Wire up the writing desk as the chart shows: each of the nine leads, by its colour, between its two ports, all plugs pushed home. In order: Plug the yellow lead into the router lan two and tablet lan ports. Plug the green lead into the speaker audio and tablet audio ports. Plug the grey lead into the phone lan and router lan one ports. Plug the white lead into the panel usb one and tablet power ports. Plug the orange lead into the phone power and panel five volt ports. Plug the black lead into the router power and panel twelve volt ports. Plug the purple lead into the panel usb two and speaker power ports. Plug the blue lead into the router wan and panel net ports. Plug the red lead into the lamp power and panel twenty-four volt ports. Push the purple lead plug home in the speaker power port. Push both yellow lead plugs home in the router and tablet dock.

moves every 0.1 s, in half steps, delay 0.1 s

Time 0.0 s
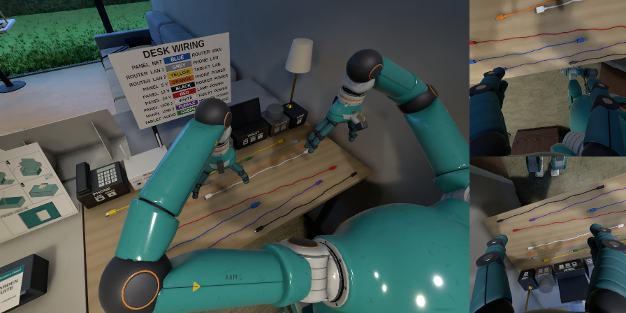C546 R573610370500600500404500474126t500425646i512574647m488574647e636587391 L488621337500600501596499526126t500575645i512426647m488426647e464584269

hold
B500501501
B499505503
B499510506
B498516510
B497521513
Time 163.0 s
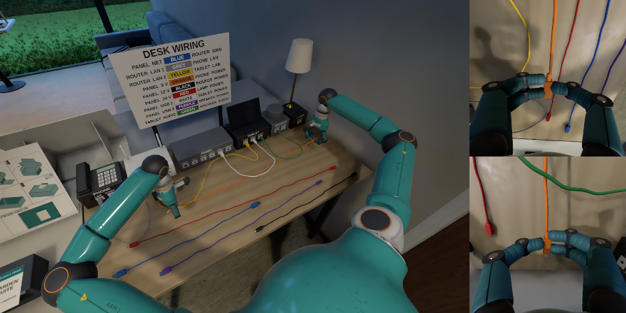C546 R593668435500600501445499584005t500487629i512509630m488510631e634619374 L444669344500600500551500414006t500513629i512489630m488489630e411623277

R535472434 L537472433
R529478447 L529476447
R522484460 L522482460
R512492480 L513492477
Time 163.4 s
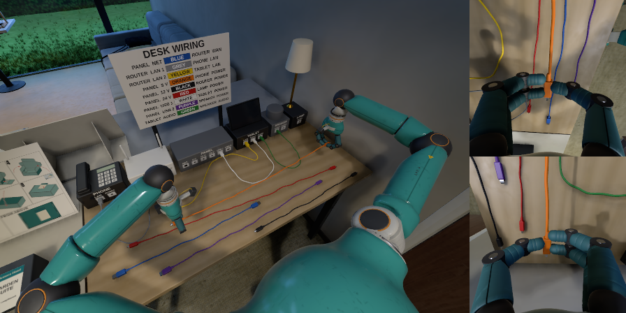C546 R600662421500600501445499584005t500487629i512509630m488510631e646611362 L452662329500600501551501414006t500513629i512489630m488489630e409619269

R503498495
R500500500497500500500
hold
hold
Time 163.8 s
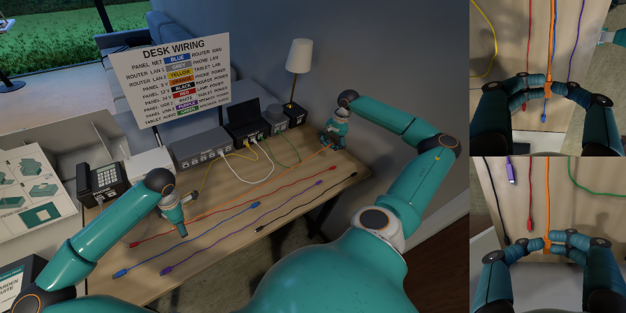C546 R602661418501600500446500584005t500487629i512509630m488510631e647610360 L454661326500600500551500414006t500513629i512489630m488489630e409618267

B501500500
B508503500
B521509500
L495502504 B535515500
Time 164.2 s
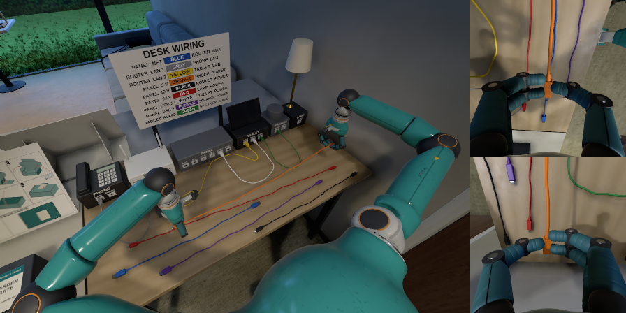C546 R601661419500600500446500584005t500487629i512509630m488510631e646610361 L453661327500600500551500414006t500513629i512489630m488489630e408618268

B546519500
Rm500485490 B551521500
B550521500
B545519500
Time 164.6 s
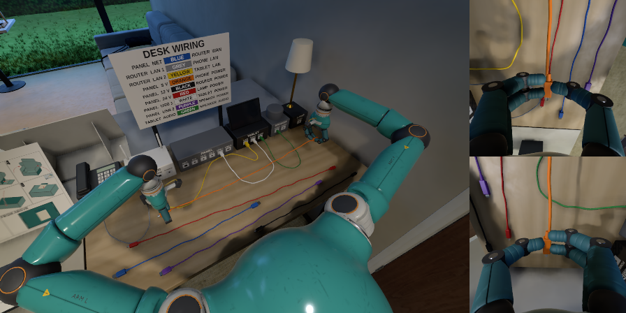C546 R585661431500600500445500584005t500487629i512509630m488510631e630610373 L437661339500600500551500414006t500513629i512489630m488489630e393618280

B535514501
B521509501
hold
R506498495501500502500
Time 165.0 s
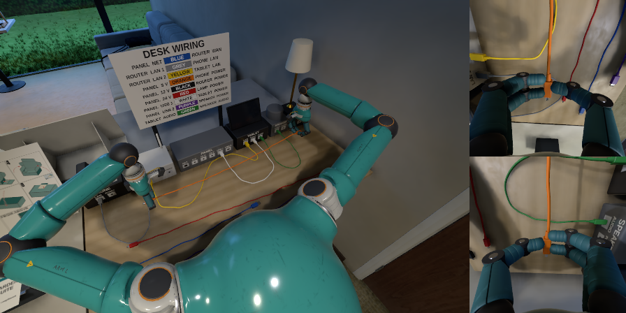C546 R570661442501600499445501584005t500487629i512509630m488510631e617610384 L422662350501600500552499414006t500513629i512489630m488489630e379618290

hold
hold
hold
hold
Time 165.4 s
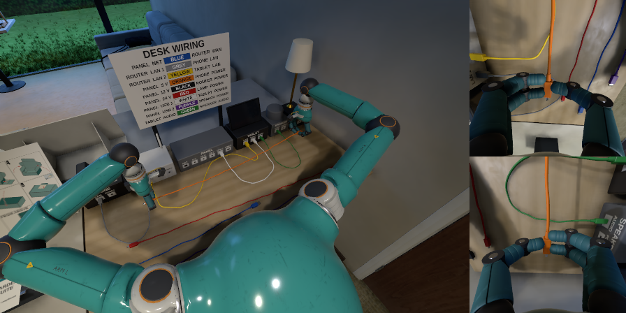C546 R572661441500600500445500584005t500487629i512509630m488510631e617610383 L424661349500600500552500414006t500513629i512489630m488489630e379618290

hold
hold
hold
hold
R484500492500494500500 L486502501500510500500
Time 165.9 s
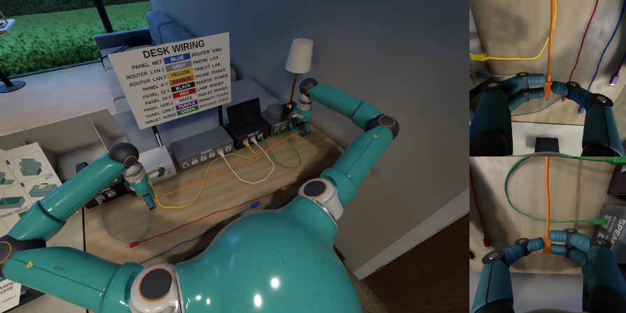C546 R571661442500600500445500584005t500487629i512509630m488510631e617610383 L423661349500600500552500414006t500513629i512489630m488489630e379618290

R463502486500488500500 L471504502500522500500
R441502477500480500500 L463504501500530500500
R425502470500472500500 L461504502497534500500
R414504465500466500500i500491495m500484489 L462504504498534501500
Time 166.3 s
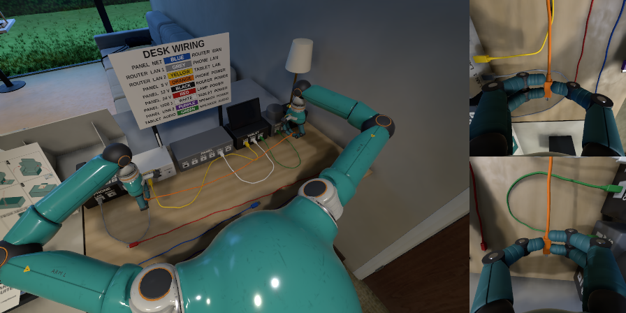C546 R562661438500600500436500577005t500487629i512509630m488510631e615611385 L417662349500600499536499407006t500513629i512489630m488489630e379619288

R410504464500464500500 L462506504498534501500
R406504462500464500500 L461506502498536501500
R406504462500464500500 L461504502500536500500
R406504462498464501500t500515490i500488493m500486492e445518543 L461504502500536500500
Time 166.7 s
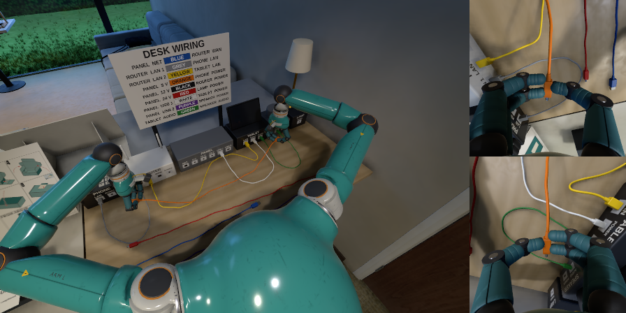C546 R542662430501600501418500557005t500487629i512509630m488510631e608615393 L409663350500600498510498401006t500513629i512489630m488489630e378620285

R406504462498464501500 L461506502498536501500
R406506462500464500500 L461506502498534501500
R409506462500464500500 L462504504498534501500
R409504462501464502500 L462504504498536501500
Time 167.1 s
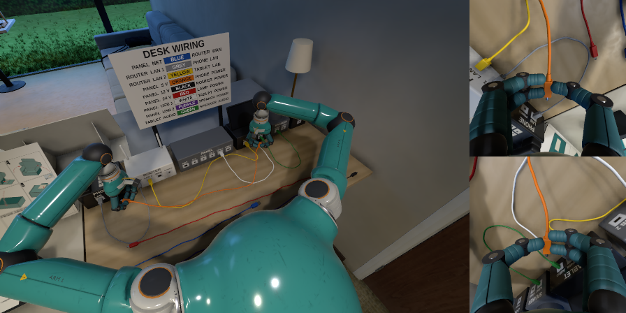C546 R522663421501600501405501533005t500487629i512509630m488510631e594620403 L400664351499600497484497401006t500513629i512489630m488489630e377621283

R406504462500464503500 L462504504500536503500
R406504462500462500500 L461504502500536503500
R408504463500462500500e409506520 L463506501498536501500
R408506463501464502500e411500514 L463506501498534501500
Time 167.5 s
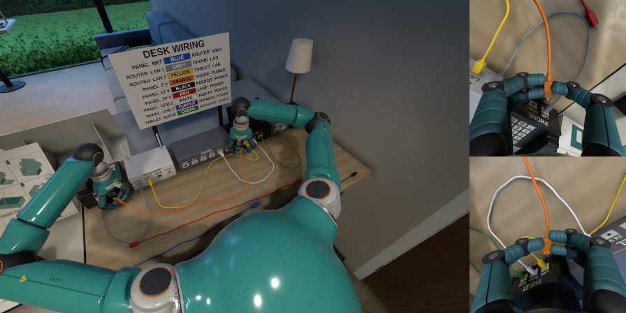C546 R502664413501600501400501505005t500487629i512509630m488510631e576624410 L392665351497600496458495409006t500513629i512489630m488489630e377622282

R408506460501464502500e412488508 L462508504500534503500e498494497
R408504460500464500500e410490502 L465512507500536503500
R408502463500464500500e408494496 L468516507500536503500
R408506463500464503500 L472524509498536501500
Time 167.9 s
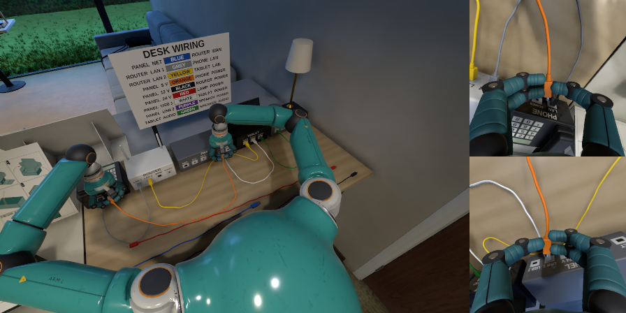C546 R481665404501600502403501477005t500487629i512509630m488510631e556623412 L384667352495600496436494424006t500513629i512489630m488489630e377622281

R409508465500464503500 L477526513500536503500
R416526477500464500500 L483532514500534503500
R425538492501466502500 L487532515500532503500
R449552510501476502500 L489538519501526502500
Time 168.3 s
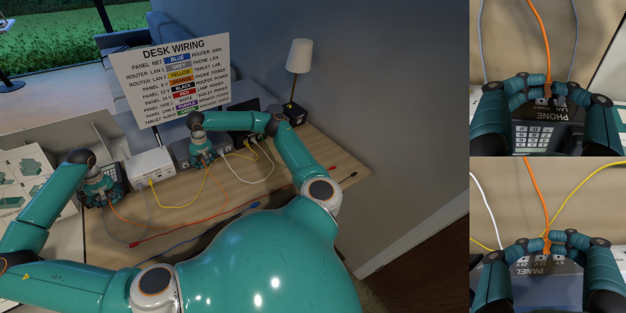C546 R462669398500600501412501452005t500487629i512509630m488510631e537624409 L379673355493600497418493443006t500513629i512489630m488489630e377624282

R472556522501484502500 L489540519501518502500
R483542526 L489532521
R489522524 L489520519
R494508512 L494510512500500500500
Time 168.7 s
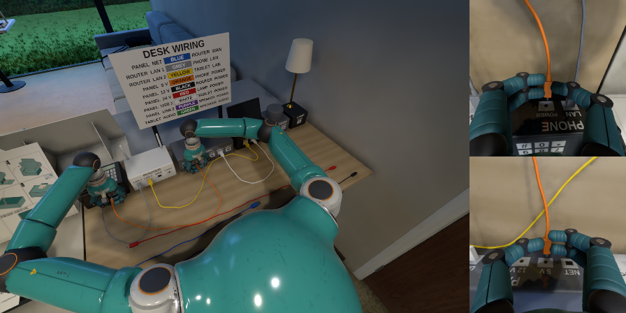C546 R456679403499600502418500443005t500487629i512509630m488510631e530630407 L377681360492600498412492453006t500513629i512489630m488489630e377627285

hold
R500500500
hold
hold
R499500506 L497498505499502498500
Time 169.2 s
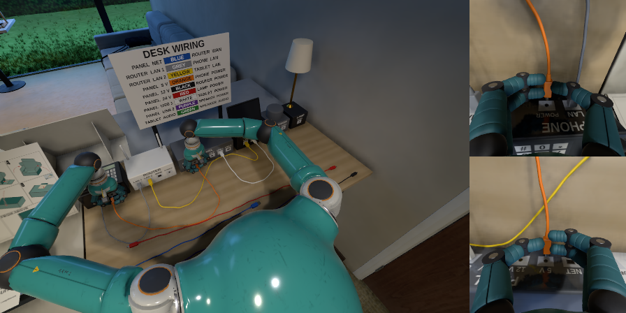C546 R455679404499600502418500443005t500487629i512509630m488510631e530631407 L377682361492600498412492453006t500513629i512489630m488489630e378628287

R496502511500502500500 L495498509498502497500
R494502512 L494500512
R494500512 L494500512
R494498512 L493500513
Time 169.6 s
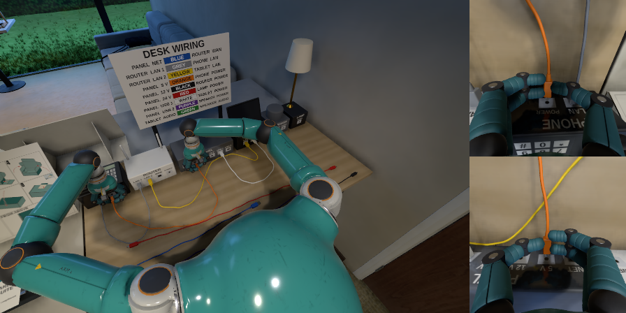C546 R454680406499600502417500444005t500487629i512509630m488510631e529631406 L376681362494600497412493454006t500513629i512489630m488489630e378629289

R494500512 L493502513
R495500509
L497500505
hold
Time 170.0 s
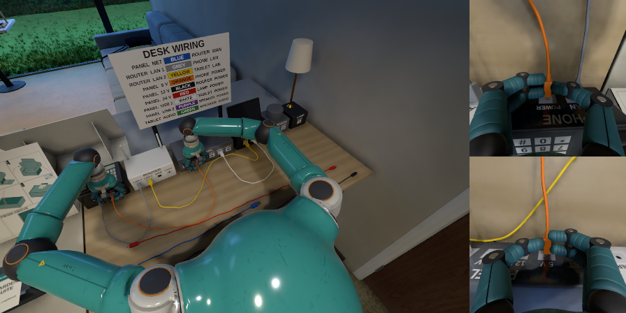C546 R454680407499600502417500444005t500487629i512508630m488510631e528631406 L375681364494600496412493453006t500513629i512489630m488489631e378629291

hold
R495500509 L495500509
R491500515 L491500515
R489500519 L489502519
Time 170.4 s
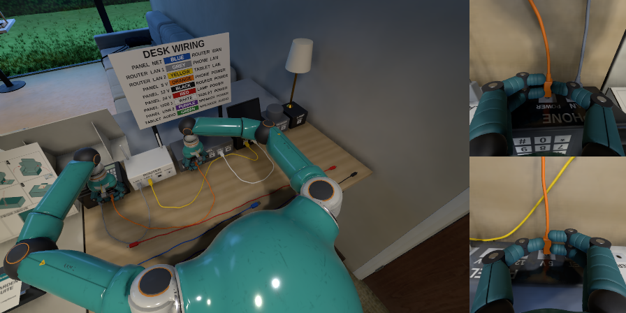C546 R453680408499600502417500444005t500487629i512508630m488510631e528631406 L375681364494600496412493453006t500512629i512489630m488489631e379629292

R490502520 L489502519
R492502516 L491502515
hold
R498500507 L497502505
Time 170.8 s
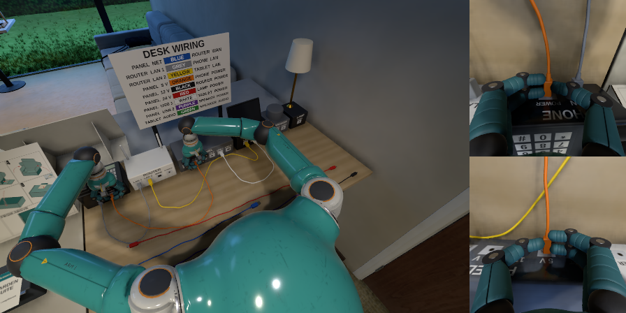C546 R453680409499600502417500444005t500487630i512509631m488510631e527631405 L374681365493600496412492454006t500512629i512489630m488489631e379630293

R502500499 L500502497
R501500502 L500502500
R498500504 L498502504
hold
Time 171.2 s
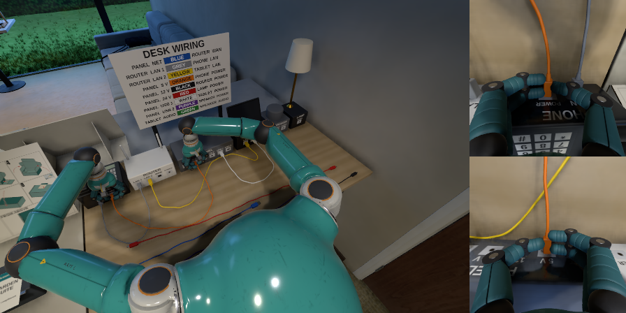C546 R453680409499600502417500444005t500487630i512509631m488510631e528631406 L374681365493600497412492454006t500512629i512489630m488489631e379629292

R498500507
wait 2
Rt500514491i500490494m500487493 Lt500493496i500507497m500507497
Rt500506495i500497496m500495496 Lt500501500i500501500m500501500
Rt500497499i500506499m500505499 Lt500502500i500499500m500499500
Rt500494500i500509500m500508500 Lt500503500i500497500m500497500
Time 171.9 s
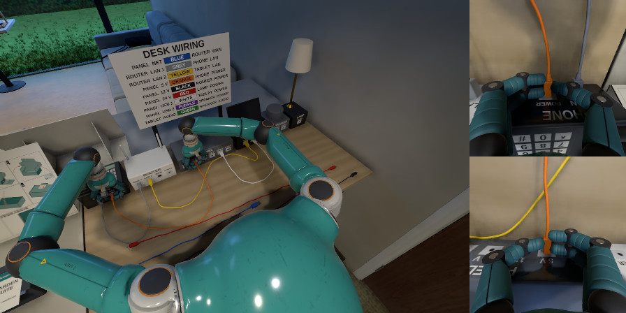C546 R453680409499600502417500444005t500487630i512509631m488510631e527631406 L374681365493600497412493454007t500513629i512489631m488489631e379630293

R498500504t500493501i500510501m500509500 Lt500504500i500496500m500496500
Rt500495501i500509501 L497502502t500506501i500494500m500493500
Rt500498500i500504500m500502500 Lt500507501i500495500m500493499
Ri500501500 Lm500493499
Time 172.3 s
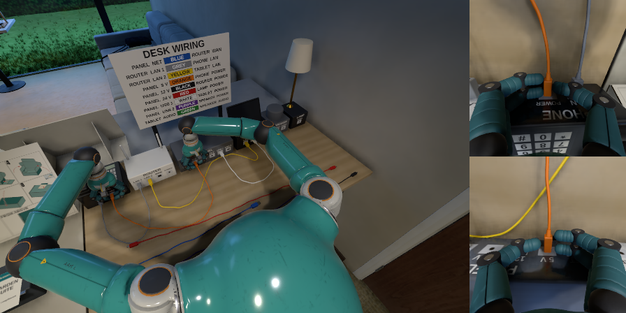C546 R453680409499600502417500444020t500481630i512518631m488518631e527631406 L374681366493600497412492454013t500516629i512485631m488486631e379630292

Ri500498500 Lt500505501
Lm500495500
R500492500e501488502 L500494503
R502476499 L500482503m500497501
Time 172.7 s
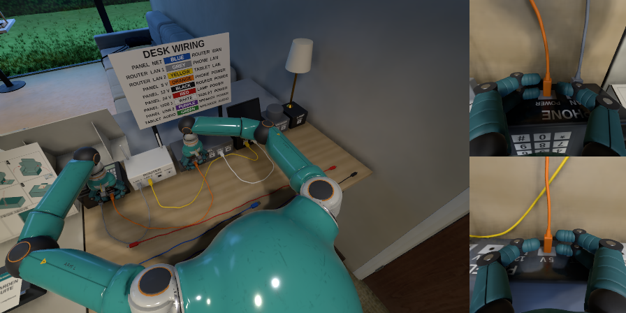C546 R453680409499600502417500444021t500480629i512519631m488518631e527631406 L374681365493600497412492454021t500520628i512482631m488481630e379630292

R507456492500504500500 L503466498499496498500
R516440482500510500500 L507448489499492498500t500498500
R540446486500518500500 L522444486502486499500t500497500m500501501
R569466504500524500500 L541446488502478499500m500502500
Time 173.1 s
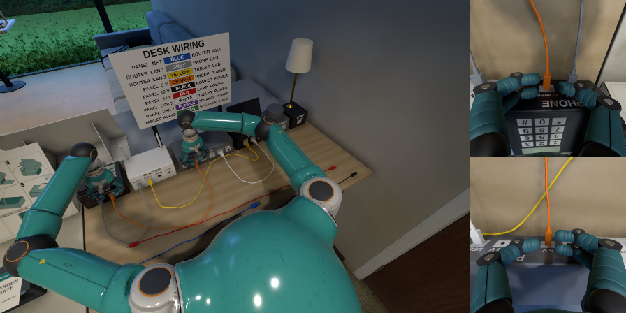C546 R454671407499600502415500447021t500480629i512518630m488518631e529626406 L374675365494600496413492452025t500522630i512482631m488479631e379627292

R590486521500526500500 L560460499499472498500m500503500e504480512
R595496530499528498500 L575482512497472500500
R595500530499528498500e592494514 L582498517499472498500e510492533
R593502528499528498500 L582502520499470498500e512488534
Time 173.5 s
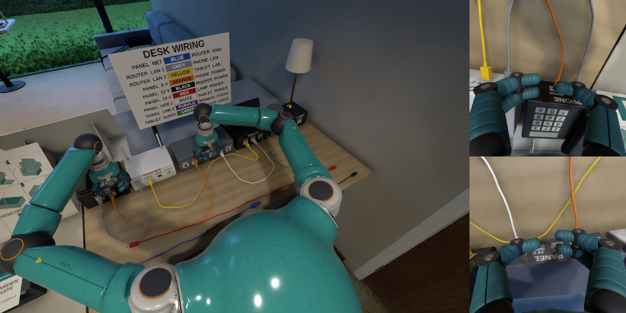C546 R472666410499600503407500464021t500480629i512518630m488518631e545624411 L387666364494600495423492436021t500520630i512482631m488481631e379624294

R595500530499528498500 L582500520500470500500e514486537
R595498530500528500500 L583500521500472500500
R595500530500528500500 L583500521500472497500
R595502530499528498500 L583500519500470497500e519488541
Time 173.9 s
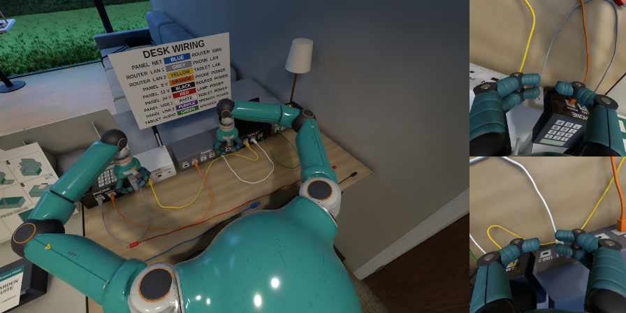C546 R493666417499600503401500485021t500480629i512518630m488518631e566623411 L404666368495600494439492421021t500520630i512482631m488482631e382622302

R593500531499528498500 L582500520499470498500e522480541
R595498530500528500500 L580500521499472498500e526488546
R591500528500526500500 L576500519500474500500
R582498527500524500500 L568498515500476500500
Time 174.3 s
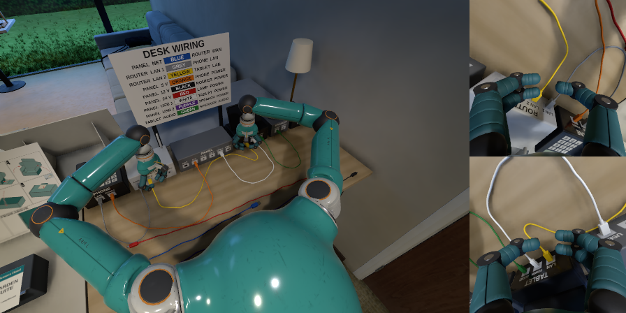C546 R513667423500600502400500506021t500480629i512518630m488518631e585621407 L422667373497600493457493410021t500520630i512482631m488482631e387620312

R569500523499520498500 L555502512500480500500
R555500518499514498500 L541500511500486500500
R535500513500508500500 L529500508
R517500505 L512500503500498497500
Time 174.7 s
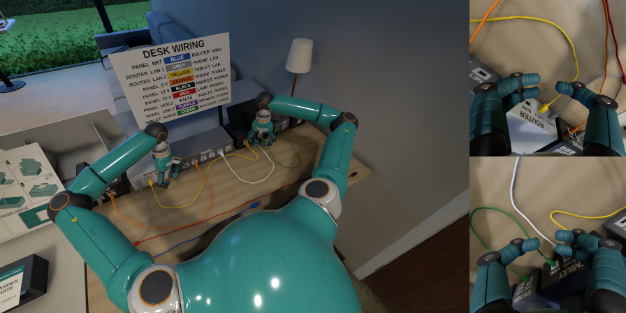C546 R529666428500600502402500521021t500480629i512518630m488518631e597619401 L435666376497600493471492405021t500520630i512482631m488482631e392619320

hold
hold
L500500500
B497500500
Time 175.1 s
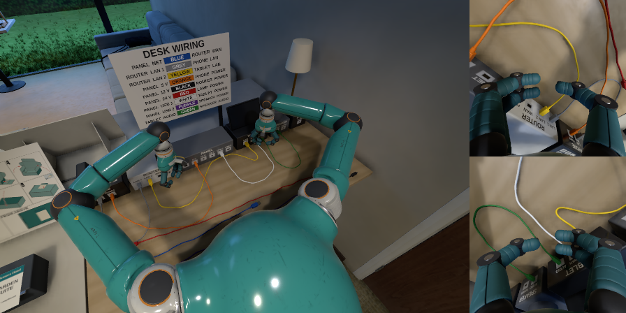C546 R531666429500600502403500522021t500480629i512518630m488518631e599618400 L437666376499600493472493404021t500520630i512482631m488482631e393620321

B487501500
B474502500
B461504500
L503496495501500502500 B451505500
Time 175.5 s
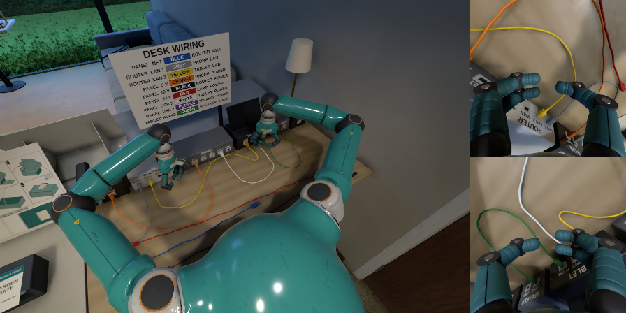C546 R533667425500600502403500522021t500480629i512518630m488518631e601618395 L439667372499600493472493404021t500520630i512482631m488482631e395620316

B443506500
B439506500
B439506500
B441505500
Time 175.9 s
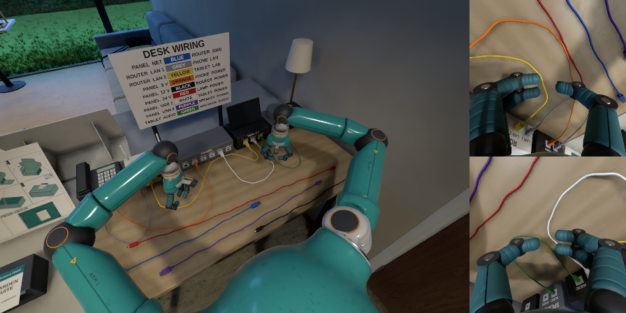C546 R543666403500600502403500522021t500480629i512518630m488518631e611618374 L449666350498600493472493404021t500520630i512482631m488482631e405620294

B447505499
B456504499
B467503500
B480502500
